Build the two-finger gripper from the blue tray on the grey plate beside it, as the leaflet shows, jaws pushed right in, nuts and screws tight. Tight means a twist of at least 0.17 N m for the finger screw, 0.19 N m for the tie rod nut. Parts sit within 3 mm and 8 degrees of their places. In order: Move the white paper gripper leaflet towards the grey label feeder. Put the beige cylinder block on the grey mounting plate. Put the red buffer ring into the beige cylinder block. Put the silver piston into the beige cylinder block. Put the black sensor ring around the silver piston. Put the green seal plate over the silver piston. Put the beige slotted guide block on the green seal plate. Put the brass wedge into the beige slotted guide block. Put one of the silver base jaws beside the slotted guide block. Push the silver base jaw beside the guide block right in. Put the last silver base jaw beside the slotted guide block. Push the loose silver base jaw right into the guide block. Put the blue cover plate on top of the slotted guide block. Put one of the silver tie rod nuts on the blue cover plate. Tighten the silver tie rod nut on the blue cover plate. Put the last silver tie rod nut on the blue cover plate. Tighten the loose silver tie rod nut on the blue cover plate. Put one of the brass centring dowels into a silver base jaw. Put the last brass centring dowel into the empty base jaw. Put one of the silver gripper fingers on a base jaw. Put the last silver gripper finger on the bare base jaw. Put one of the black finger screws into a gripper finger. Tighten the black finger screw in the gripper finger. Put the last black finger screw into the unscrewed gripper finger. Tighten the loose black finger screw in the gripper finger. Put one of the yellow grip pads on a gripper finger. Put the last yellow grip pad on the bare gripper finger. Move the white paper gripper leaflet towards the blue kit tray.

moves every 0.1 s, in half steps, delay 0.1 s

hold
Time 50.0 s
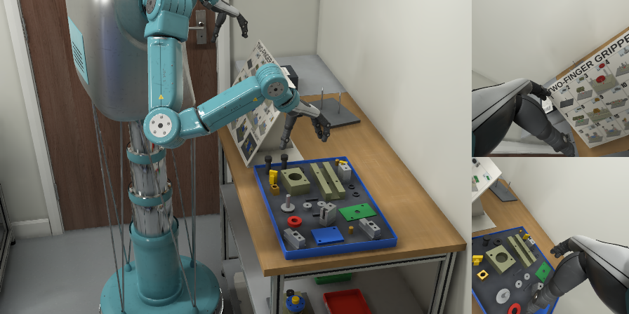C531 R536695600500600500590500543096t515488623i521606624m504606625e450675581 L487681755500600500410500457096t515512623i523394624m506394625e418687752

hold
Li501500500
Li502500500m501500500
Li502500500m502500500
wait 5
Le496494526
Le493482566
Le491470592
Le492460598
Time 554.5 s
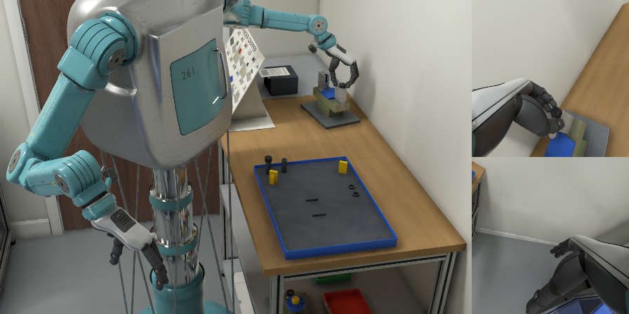C531 R445695476500600500586500449096t515488623i521606624m504606625e382675536 L584717737500600499401500515027t517474625i524432626m506432625e492651730

hold
Lt499500500
Lt499495500i500506500m500505500
Lt499491500m500510500
Lt500496500i500502499m500505500
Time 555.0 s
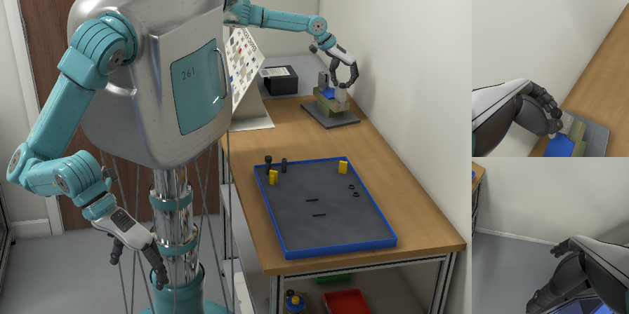C531 R445695476500600500586500449096t515488623i521606624m504606625e382675536 L584717737500600499401500515021t515471624i524435626m506435625e492651730

Lt500501500m500505500
Lt501487496i499510497m500505497
Lt503475491i498516496m499510495
L500498500502510498500t503473489i497516495m499510494
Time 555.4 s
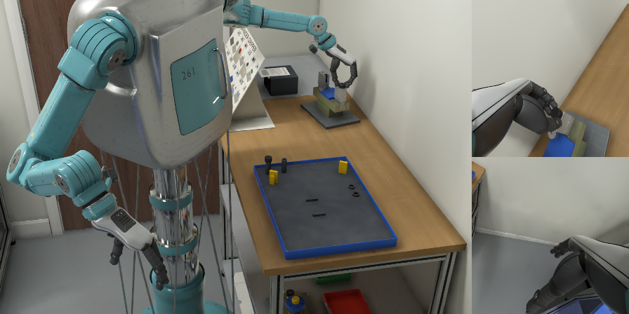C531 R445695476500600500586500449096t515488623i521606624m504606625e382675536 L584717737500600499401500515014t515468624i524437625m506441625e492651730

L500498500502528498500i497516495m500509496
L500498502502542500500t503475490i497517494m500509496
L500498500500550500500i497518494
L500500498500552500500t501472488i496520493m499509496
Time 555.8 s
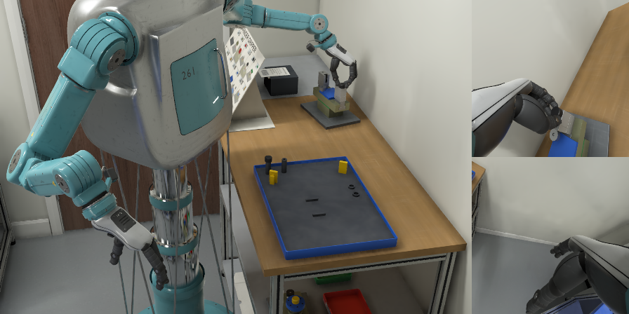C531 R445695476500600500586500449096t515488623i521606624m504606625e382675536 L584717737500600500405500532012t517466624i525436626m506443624e495652729

L500500498500552502500t500468485i496522492m500509495
L498500498502552502500t499465483i497524491m500509495
L498500498502552500500t497466483
L498498498500542500500t495467484m500507496
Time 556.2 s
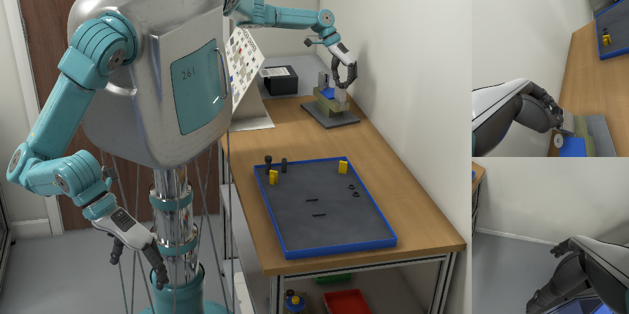C531 R445695476500600500586500449096t515488623i521606624m504606625e382675536 L584717738500600500426500567010t522466624i524435626m506446623e509650726

Lt493469485i496524491m500505497
Lt492471486i496522492m500503498
Lt493473488i496520493m500501499
Lt493475489i497519494
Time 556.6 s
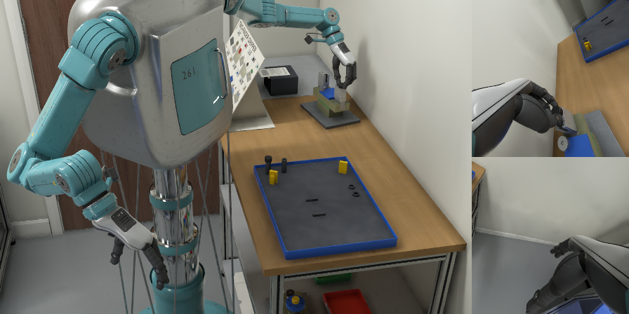C531 R445695476500600500586500449096t515488623i521606624m504606625e382675536 L584717738501600500435501576010t520465624i525435626m506447622e513649724

Lt496482493i498515496m500501500
L499498496502496502500t499494498i500505499m500501500
L499500496502486502500t501501500i500500499m500500499
L499500496500470500500t501501500i500499500m500499500
L497498495500458500500t501501500i500498500m500498500
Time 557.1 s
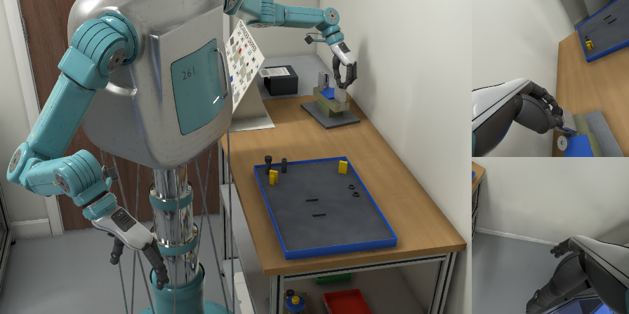C531 R445695476500600500586500449096t515488623i521606624m504606625e382675536 L585717737500600500430500571013t519468624i525434626m506446622e508650726

L496496497500452500500t501501499i500497500m500497500
L497492495500452500500t501504500i500495500m500491501e443496519
L497482495500456498500t499509500i499494499m501484501
L499476496500462498500t497509500i499498499m501483501
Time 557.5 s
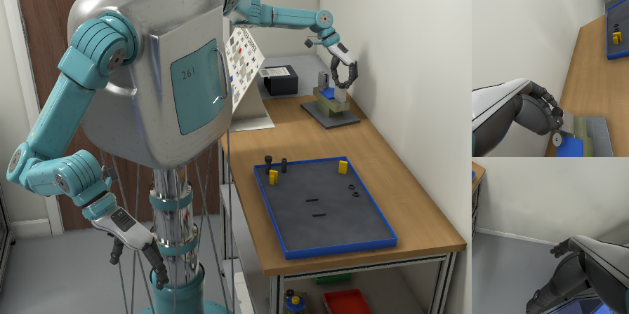C531 R445695476500600500586500449096t515488623i521606624m504606625e382675536 L584716737500600500411499545022t519471624i525429626m506439623e497650730

L496472487500482498500t497505500m501489501
L493470472500508500500m500498501
L486484438500534500500i500501500m500502501
L478500406500554500500
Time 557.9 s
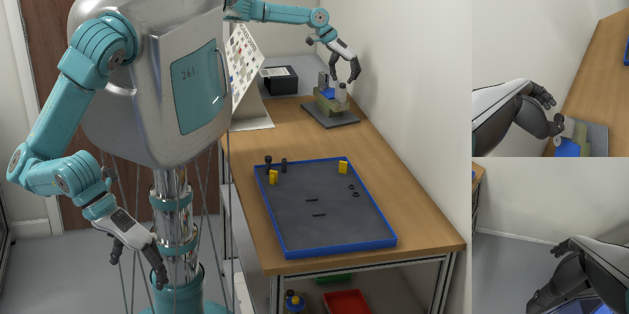C531 R445695476500600500586500449096t515488623i521606624m504606625e382675536 L583710732500600501408500540036t516478624i524428625m507427625e493648732

L469510388500566500500t499500500
L465512385498570500500e511504496
L459514386498572502500
L452514389500572502500
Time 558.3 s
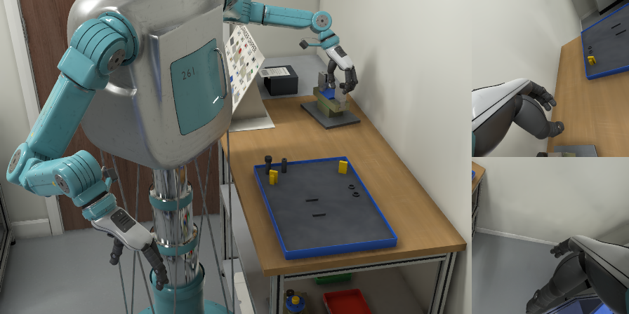C531 R445695476500600500586500449096t515488623i521606624m504606625e382675536 L576712709501600501436500577034t515478624i524429625m507428625e494649731

L447514394500572500500
L442516399498572500500
L436516402498572502500e527498495
L431516407500572502500
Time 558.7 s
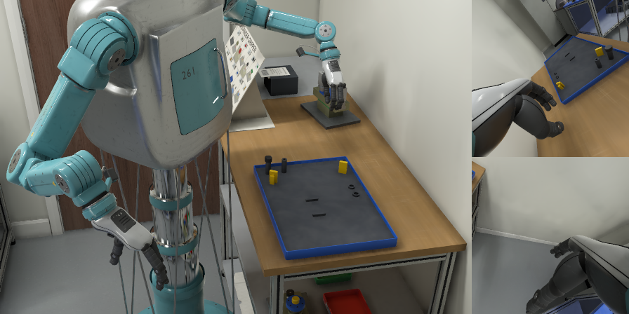C531 R445695476500600500586500449096t515488623i521606624m504606625e382675536 L565715687501600501483500599034t515478624i524429625m507428625e498650729

L426518410500570502500
L419518415500570502500
L414518420500572502500
L409520423498572500500
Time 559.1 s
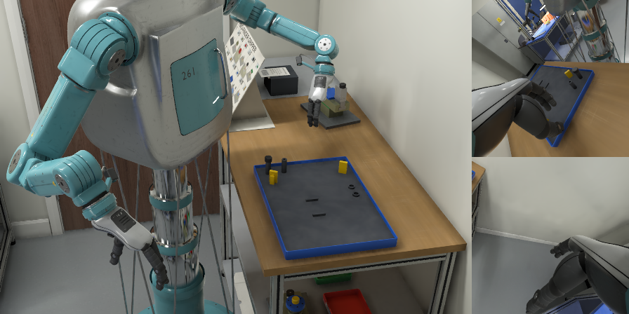C531 R445695476500600500586500449096t515488623i521606624m504606625e382675536 L549719668500600501534499594034t515478624i524429625m507428625e505651727

L404520428498570502500
L401520434500568502500
L404518440500566500500
L410518448500558500500
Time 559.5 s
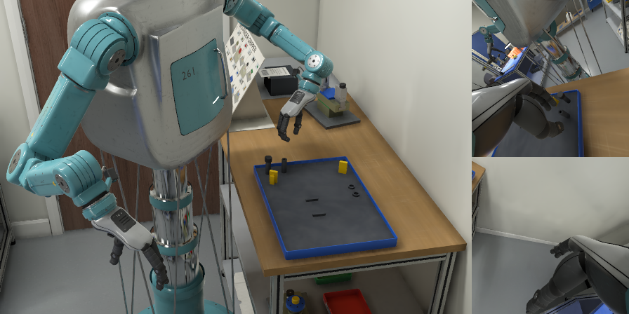C531 R445695476500600500586500449096t515488623i521606624m504606625e382675536 L528723654501600501576499565034t515478624i524429625m507428625e510658720

L438522463500540502500
L467526481500522502500
L487518493
L496508499
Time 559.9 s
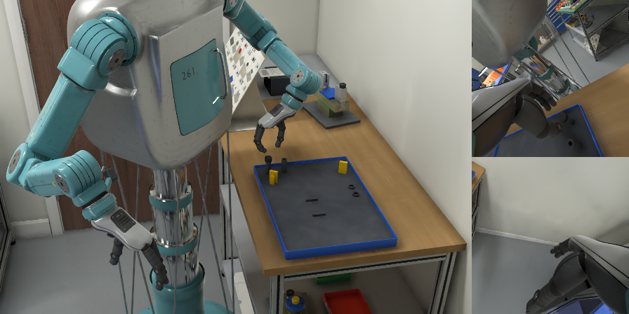C531 R445695476500600500586500449096t515488623i521606624m504606625e382675536 L517728647500600501590499543034t515478624i524429625m507428625e510664715

hold
hold
hold
L500518498
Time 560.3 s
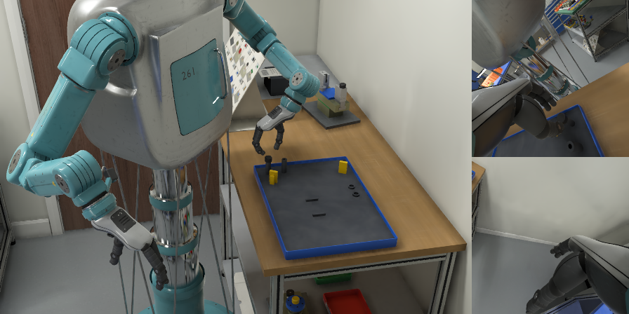C531 R445695476500600500586500449096t515488623i521606624m504606625e382675536 L517728647500600500590500543034t515478624i524429625m507428625e510664715

L500536498498500500500
L498540498
L500532498
L500520498
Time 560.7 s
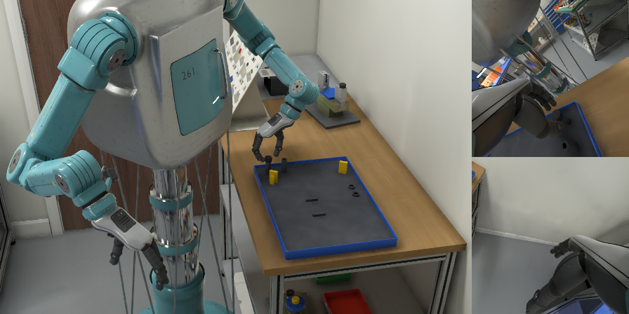C531 R445695476500600500586500449096t515488623i521606624m504606625e382675536 L517736646500600500590500543034t515478624i524429625m507428625e509667713

hold
hold
hold
Lt500496500i500505500m500505500
hold
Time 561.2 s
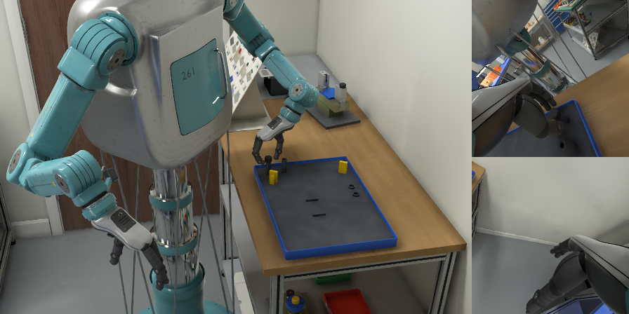C531 R445695476500600500586500449096t515488623i521606624m504606625e382675536 L517737646500600500590500543032t515477624i524430626m507430625e508667712

Li500506500m500505500
Lt500497500i500506500m500505500
Lt500497500i500506500m500505500
Lt500497500i500506500m500505500
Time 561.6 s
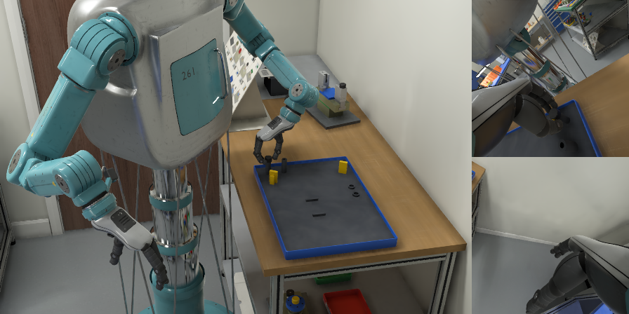C531 R445695476500600500586500449096t515488623i521606624m504606625e382675536 L517737646500600500590500543021t515473624i524438626m507437625e508667712

Lt500497500i500506500m500505500
Lt500499500i500501499m500505500
Lt500498500i499503499m500501500
Lt500493498i499505498m500502498
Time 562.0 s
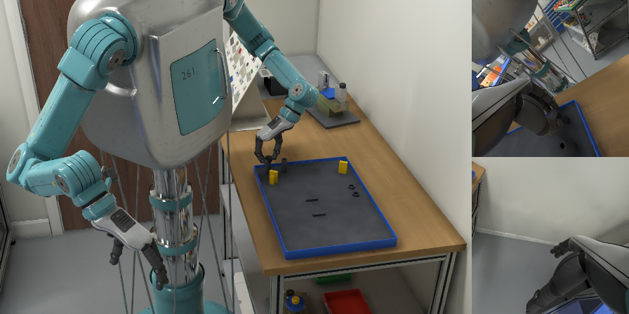C531 R445695476500600500586500449096t515488623i521606624m504606625e382675536 L516736646500600500590500543018t515472624i524439626m507440626e508667712

Lt501491498i499506499m499503498
Li499506498
L502486500t501491498i499507498m500505498
L502460500
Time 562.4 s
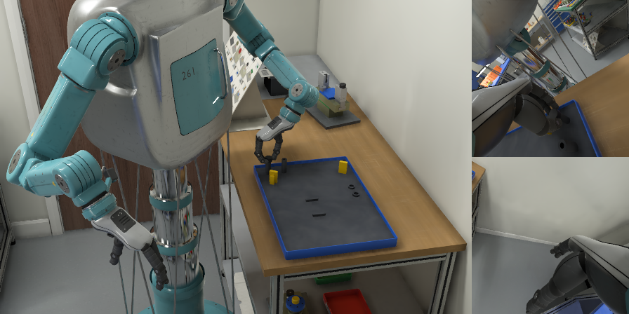C531 R445695476500600500586500449096t515488623i521606624m504606625e382675536 L517736646500600500590500543016t515471624i524440626m506440625e509667713

L502434500
L500418500t501490498i498508498
L517416507500486502500t501488497m499505498e511460529
L549424522500460502500t501487496i498508497e502446541
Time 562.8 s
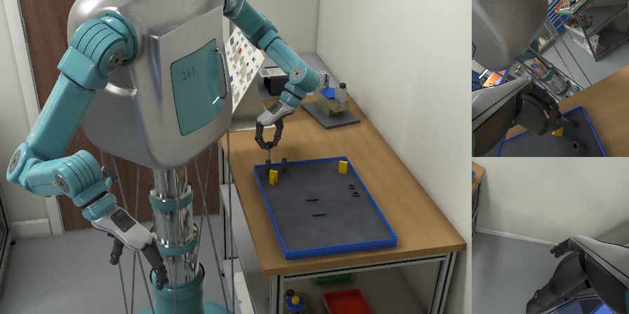C531 R445695476500600500586500449096t515488623i521606624m504606625e382675536 L518720647500600500589500546016t515471624i524441626m507440625e512660718

L573434533500438502500t502487496e494434550
L585440537500428500500m500505498e486434550
L586444537500424500500e474450542
L584448539500424500500e464472530
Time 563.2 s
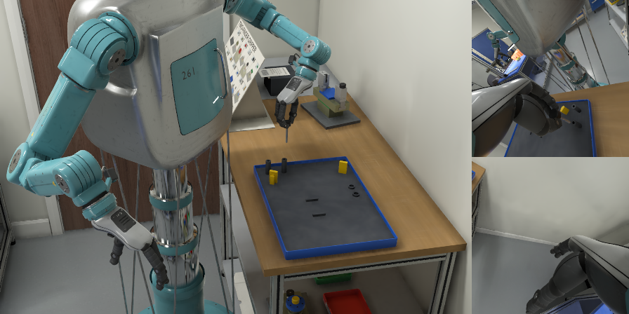C531 R445695476500600500586500449096t515488623i521606624m504606625e382675536 L532708653500600500562500579015t515471624i524441626m506440625e510650725

L579452542500424500500e455492520
L577454544500424500500
L575456545500424500500
L570458546502426500500
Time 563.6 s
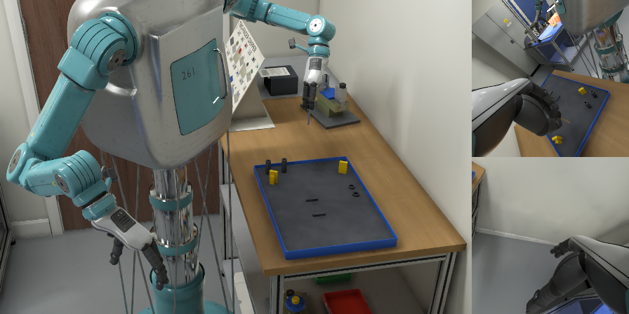C531 R445695476500600500586500449096t515488623i521606624m504606625e382675536 L551696663500600499504501600015t515471624i524441626m506440625e499647731

L564462547502426498500
L560466548502424498500
L557468552500424500500
L553472553500426500500
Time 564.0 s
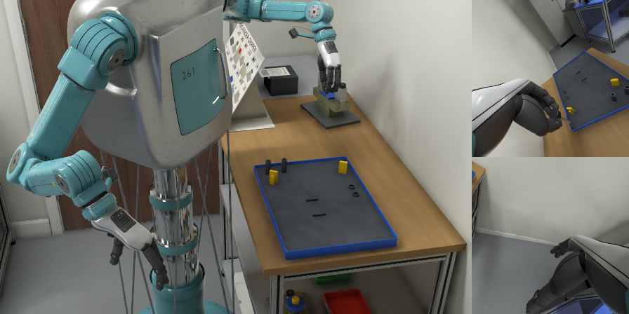C531 R445695476500600500586500449096t515488623i521606624m504606625e382675536 L564689674499600500451500587015t515471624i524441626m506440625e493649731

L549476554500426498500
L544478555502424498500
L540480557502424500500
L537482560500424500500
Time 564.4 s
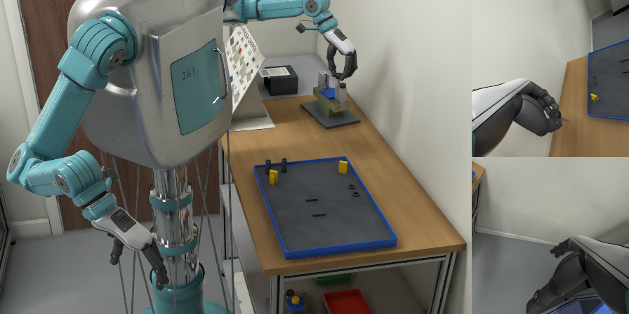C531 R445695476500600500586500449096t515488623i521606624m504606625e382675536 L573684686499600500412500548015t515471624i524441626m506440625e491651730

L533486561500424500500
L529490563502424500500
L526494564502424500500
L521496567502424498500
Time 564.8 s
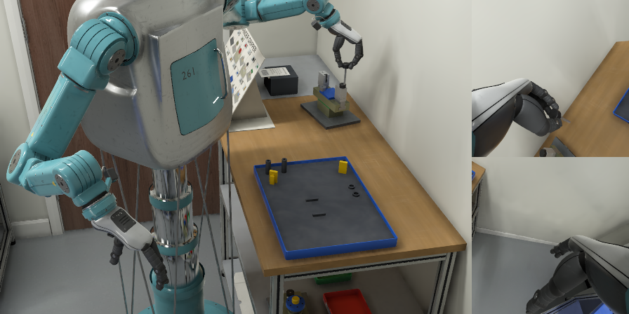C531 R445695476500600500586500449096t515488623i521606624m504606625e382675536 L580682700499600499400499494015t515471624i524441626m506440625e492653729

L517500569502426500500e521500496
L513504570502426500500e525496497
L509506571502424500500e527498495
L504508574502424500500
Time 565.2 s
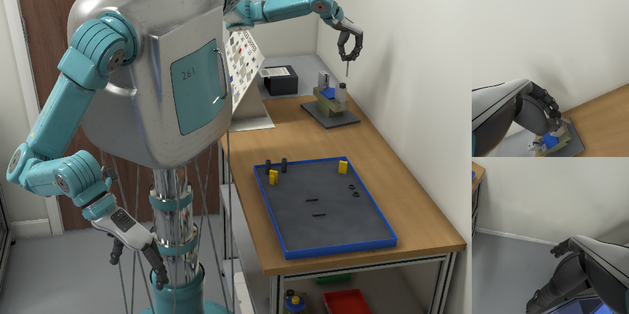C531 R445695476500600500586500449096t515488623i521606624m504606625e382675536 L583682713500600499414500449015t515471624i524441626m506440625e496653728

L502510576502424500500
L497516577502424502500
L493520580502426502500
L488520581502426502500e530496492
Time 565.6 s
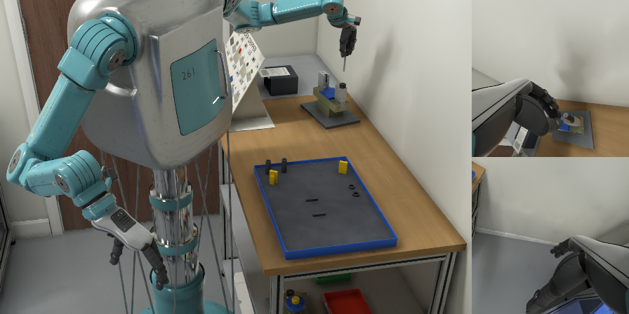C531 R445695476500600500586500449096t515488623i521606624m504606625e382675536 L582685731500600499460499408015t515471624i524441626m506440625e503654726

L484524582502424500500e530494492
L482526584502424500500e533494490
L477530587502426502500e535494488
L475532589502426502500e539492487
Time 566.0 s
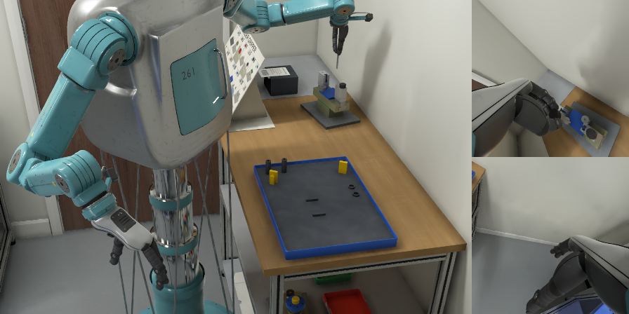C531 R445695476500600500586500449096t515488623i521606624m504606625e382675536 L578690749500600499515499401015t515471624i524441626m506440625e509653724

L473534588500426500500e543486486
L473534586502428500500
L474534568502442500500
L484532542502464500500
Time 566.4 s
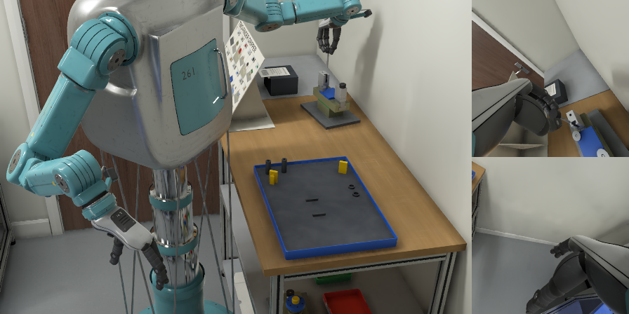C531 R445695476500600500586500449096t515488623i521606624m504606625e382675536 L572698767500600499561499420015t515471624i524441626m506440625e519649720

L492526519500484500500
L498512508
L500504502502500500500t502489497i498508498m500504499
Lt502491498i498507498m500503499
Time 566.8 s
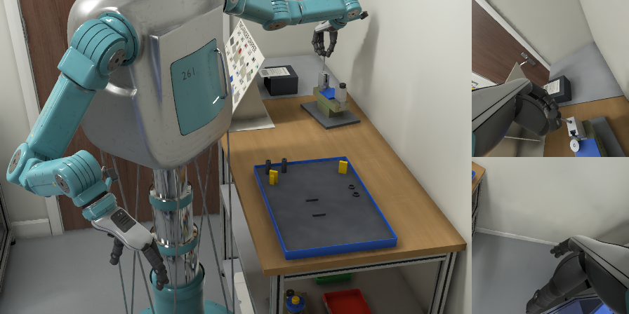C531 R445695476500600500586500449096t515488623i521606624m504606625e382675536 L571701769500600499566500425015t515471624i524440626m506440625e522648719

hold
hold
L500502500502500500500
L498506500504500499500
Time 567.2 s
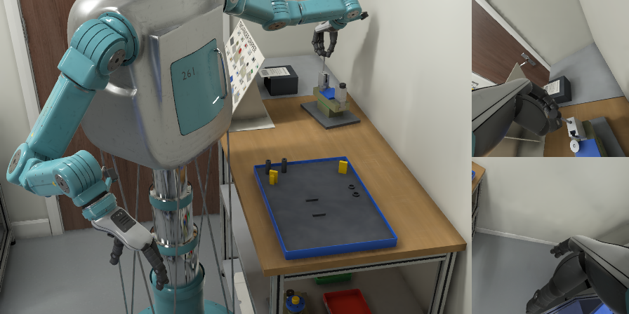C531 R445695476500600500586500449096t515488623i521606624m504606625e382675536 L571701769500600500566500425016t515471624i524440626m506440625e522649719

L498508498
L498508500
L500508500
L500506500
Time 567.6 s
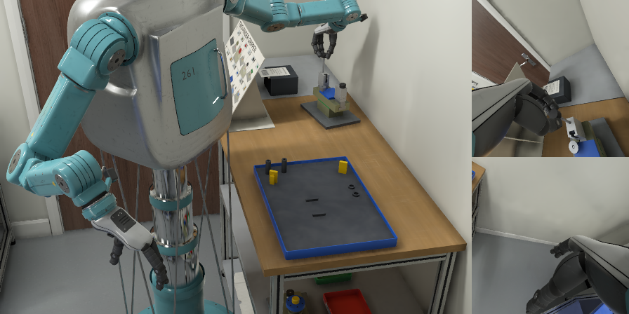C531 R445695476500600500586500449096t515488623i521606624m504606625e382675536 L571703769500600502566501425016t515471624i524440626m506440625e521650719

L500504500
L500502500
hold
hold
L500518500
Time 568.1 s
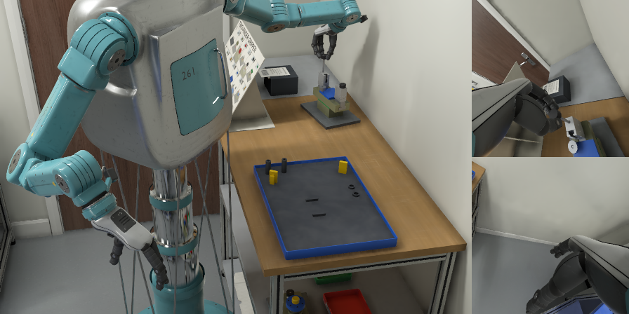C531 R445695476500600500586500449096t515488623i521606624m504606625e382675536 L571704769500600502566501425016t515471624i524440626m506440625e522650718

L500536500
L500544500
L500542500
L500534500500500500500
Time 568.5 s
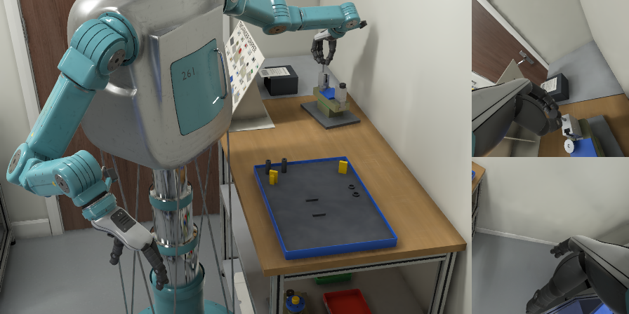C531 R445695476500600500586500449096t515488623i521606624m504606625e382675536 L571711769500600501566501425016t516471624i524440626m506440625e524652716

L500524498t501489498
L500516500t501488497
L500514500
Lt501489497
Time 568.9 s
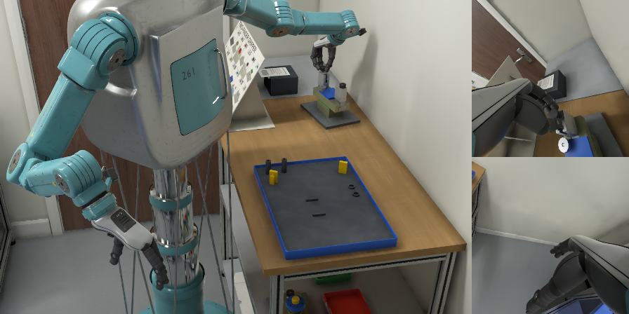C531 R445695476500600500586500449096t515488623i521606624m504606625e382675536 L571716769500600501566501425016t515471624i524440626m506440625e526652714

L500504498t501491498
L500502500
Lt501490497i499508497
Lt501488496i498509497m500504498
Lt502487496m500505498
hold
L502500498498512500500t501492498i499507498m500503499
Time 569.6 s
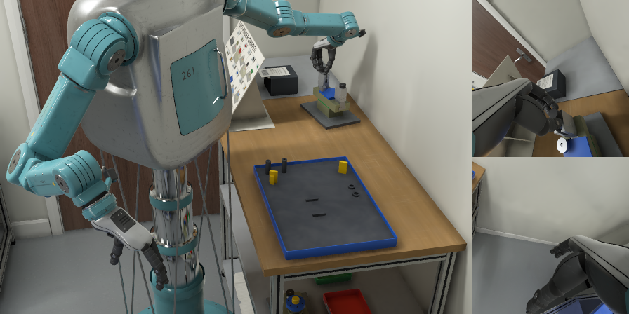C531 R445695476500600500586500449096t515488623i521606624m504606625e382675536 L571717769500600501566501425015t515470624i524440626m507440625e526652713

L504496499498534500500
L505494497498562500500
L502496498498586500500e396532541
L500496498498600500500
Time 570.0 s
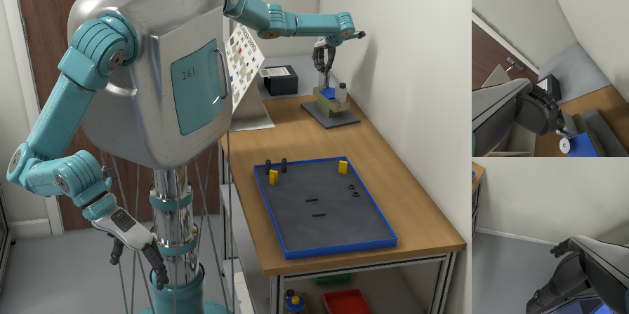C531 R445695476500600500586500449096t515488623i521606624m504606625e382675536 L572716769500600500547500412016t516470624i524439626m507440625e516656718

L500496498500604500500
L500496498500606500500t501490497i498509497
L500496500498606500500m500504498
L500496500498602498500e437464532
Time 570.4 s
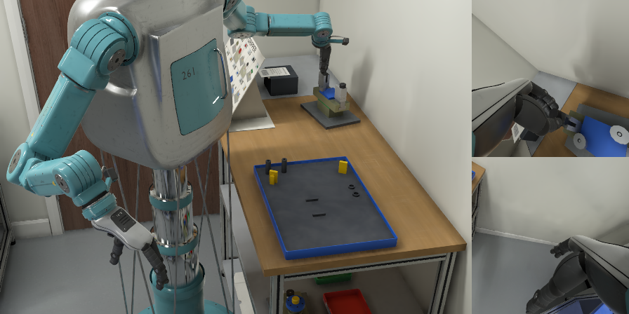C531 R445695476500600500586500449096t515488623i521606624m504606625e382675536 L571716769499600500465499406016t516470624i524440626m507440625e491656727

L498498498498596498500
L498498498498590500500t501489497
L500496500500580500500m499505498
L500496500500570498500
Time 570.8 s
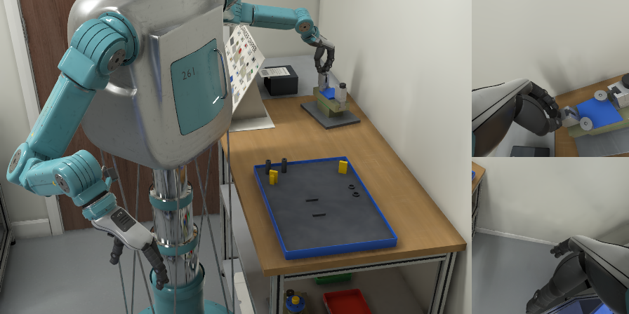C531 R445695476500600500586500449096t515488623i521606624m504606625e382675536 L571716769499600500413499450016t515470624i524440626m507440625e485648733

L500496502500566500500t501488497i498510497
L500496502500570500500
L500498500498572500500
L502496498498566500500
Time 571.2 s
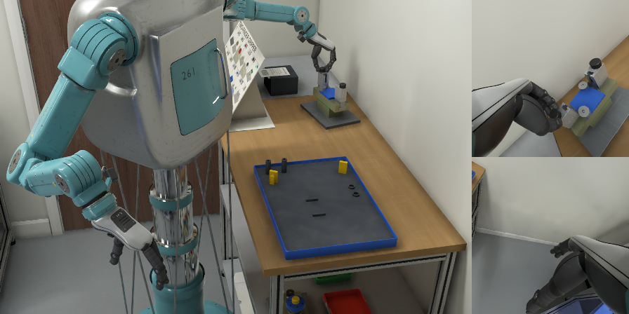C531 R445695476500600500586500449096t515488623i521606624m504606625e382675536 L571716769500600500400500498015t516471624i524440626m506441625e493649731

L500496498500540498500t500490497i499508497m500503499
hold
L498496500t500491497m500502499
hold
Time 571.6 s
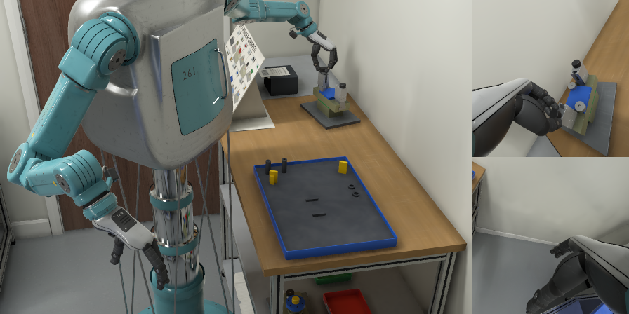C531 R445695476500600500586500449096t515488623i521606624m504606625e382675536 L571716769501600500402501522015t515471624i524440626m506440625e500648730

Lt501491498i498507498
L500496500500490502500t500496499i499503499m500501499
L498496500500476502500t500500501i500499500m500499500
L498498500502458500500t500501500
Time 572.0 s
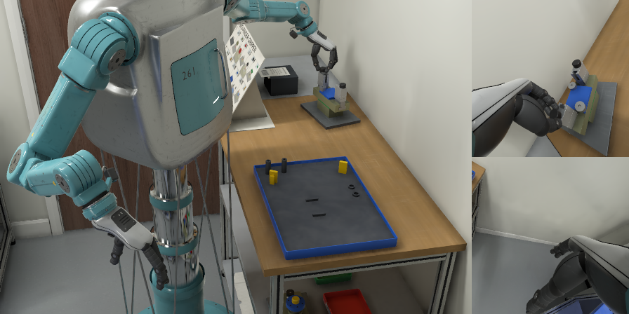C531 R445695476500600500586500449096t515488623i521606624m504606625e382675536 L571716769500600499401500517017t515471624i524440626m506440625e497648731

L498498500502440500500t501502500i500498500m500499500
L498500498500430500500i500498500m500498500e446504506
L499502496498426500500t500504500i500496500m500496500e462530488
L500502498498424498500t500502500e478548475
